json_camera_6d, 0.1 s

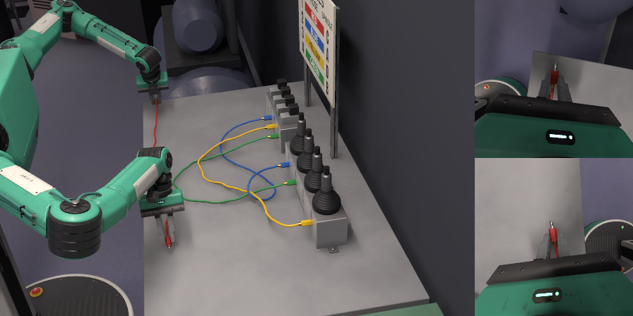R -181 208 1519, 14 96 24, -98 16 -10, 15. L -301 -214 2161, 2 59 80, 99 -14 8, 15. Base. Camera 1035, -8 -83 -56
{"right": {"position": [-0.181, 0.208, 1.519], "rotation": [0.138, 0.223, -0.965, -0.981, 0.164, -0.102], "gripper": 0.015}, "left": {"position": [-0.301, -0.214, 2.161], "rotation": [-0.162, -0.792, 0.588, 0.987, -0.142, 0.081], "gripper": 0.015}, "base": [0.000, 0.000, 0.000]}

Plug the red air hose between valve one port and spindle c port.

{"right": {"position": [-0.170, 0.178, 1.502], "rotation": [0.200, 0.210, -0.957, -0.967, 0.200, -0.158], "gripper": 0.000}, "left": {"position": [-0.288, -0.239, 2.136], "rotation": [-0.099, -0.803, 0.588, 0.994, -0.104, 0.026], "gripper": 0.000}, "base": [0.000, 0.000, 0.000]}
